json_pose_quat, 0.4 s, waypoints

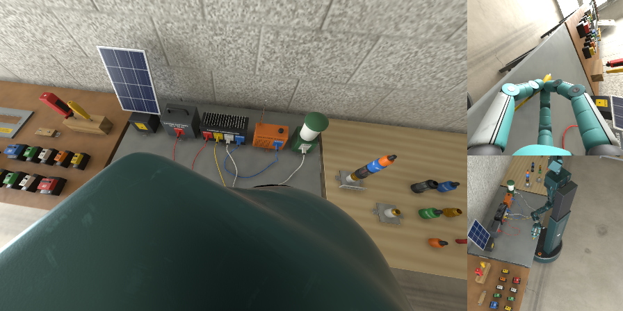R -50 312 44, -41 74 -53, 63 65 42, 2, tips 0 -11 152, 6 3 150, -9 5 152. Base. Head 41 64. Camera 76 41 769, 33 29 -90, 66 -75 0
{"arm": {"position": [-0.050, 0.312, 0.044], "rotation": [0.340, -0.234, -0.842, -0.347], "gripper": 0.002, "thumb": [0.000, -0.011, 0.152], "index": [0.006, 0.003, 0.150], "middle": [-0.009, 0.005, 0.152]}, "base": [0.000, 0.000, 0.000], "head": [0.723, 1.120]}

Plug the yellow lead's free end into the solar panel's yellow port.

{"arm": {"position": [-0.042, 0.367, 0.068], "rotation": [0.334, -0.285, -0.809, -0.390], "gripper": 0.000, "thumb": [0.000, -0.007, 0.150], "middle": [-0.004, 0.002, 0.149]}}
